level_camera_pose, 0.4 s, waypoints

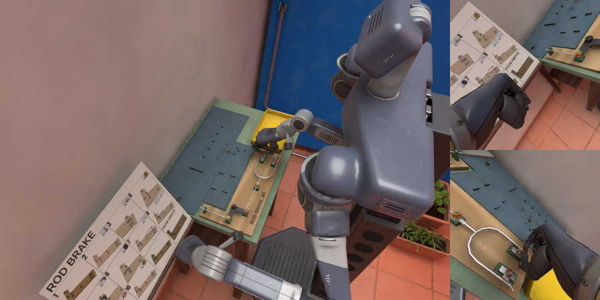R 153 969 804, -3 100 1, -96 -3 27, 0, tips 17 35 106, 19 56 108, 6 45 63, -10 43 56, -22 42 51. L -89 939 361, 0 100 0, 66 -1 -75, 0, tips 21 -44 80, 18 -47 124, 6 -44 74, -10 -40 66, -22 -39 60. Base. Camera 1005, 0 76 65, 100 0 0
R538742451497600501404497527000t500500500i500500500m500500500r500500500l500500500 L478735340500600500566499425000t500500500i500500500m500500500r500500500l500500500 B500500500

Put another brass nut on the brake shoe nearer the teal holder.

R538743450497600502405496530001t500504499i500496498l501499501 L478735340501600500566500425000t501500501i500499500
